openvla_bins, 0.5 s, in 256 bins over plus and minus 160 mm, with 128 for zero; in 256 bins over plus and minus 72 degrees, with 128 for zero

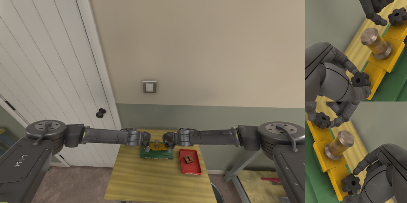R 88 263 655, 0 81 59, -50 -51 70, 23, tips 9 14 104, 13 64 105, 6 36 56, -8 33 51, -18 33 46. L -37 262 661, 0 81 59, -47 52 -71, 12, tips 16 -23 104, 12 -57 105, 5 -38 53, -8 -35 47, -18 -35 43. Base. Camera 673, 0 -81 -59

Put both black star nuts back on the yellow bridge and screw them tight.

163 109 77 128 131 130 95 130 128 128 128 128 128 128 128 130 128 128 130 128 128 130 128 128 127 128 133 132 0 126 128 128 128 128 128 128 128 128 128 127 127 128 128 128 128 128 128
